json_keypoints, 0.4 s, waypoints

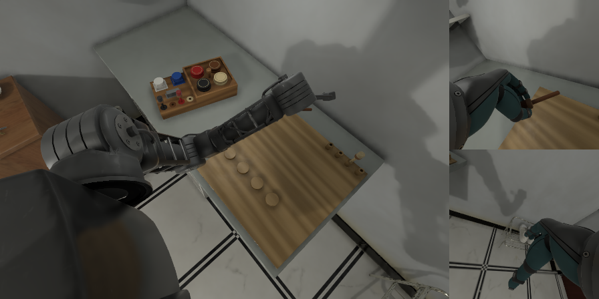R 368 -465 929, 0 0 -100, 100 0 0, 96, tips 15 -12 123, 21 106 124, 4 106 125, -13 107 122. L 500 382 978, 24 -6 -97, -24 -97 0, 19, tips 15 -27 124, 24 -61 126, 6 -60 125, -10 -43 55. Base. Head 72 64. Camera 179 59 1501, 14 42 -90, 95 -31 0
{"right": {"points": [367.7, -465.1, 1048.5, 309.7, -465.1, 928.5, 425.7, -465.0, 928.5], "thumb": [15.0, -12.1, 123.1], "index": [21.1, 105.7, 124.2], "middle": [4.0, 106.4, 125.3], "ring": [-12.5, 106.7, 121.6]}, "left": {"points": [471.3, 389.4, 1094.4, 495.0, 363.8, 978.0, 504.1, 401.2, 978.0], "thumb": [14.7, -27.1, 124.1], "index": [23.8, -60.7, 125.6], "middle": [6.1, -60.5, 125.2], "ring": [-9.9, -42.8, 55.5]}, "base": [0.0, 0.0, 0.000], "head": [1.255, 1.117]}

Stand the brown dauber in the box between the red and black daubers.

{"right": {"points": [367.3, -465.6, 1048.6, 309.3, -465.6, 928.6, 425.3, -465.5, 928.6], "thumb": [14.9, -12.0, 123.1], "index": [21.1, 105.6, 124.3], "middle": [3.9, 106.3, 125.3], "ring": [-12.6, 106.7, 121.6]}, "left": {"points": [472.5, 389.5, 1106.7, 496.5, 370.8, 990.0, 502.5, 394.2, 990.0], "thumb": [16.2, -37.9, 121.5], "index": [22.7, -54.0, 124.4], "middle": [5.9, -57.0, 123.0], "ring": [-9.9, -42.0, 55.9]}, "base": [-0.1, -0.1, 0.000], "head": [1.253, 1.117]}
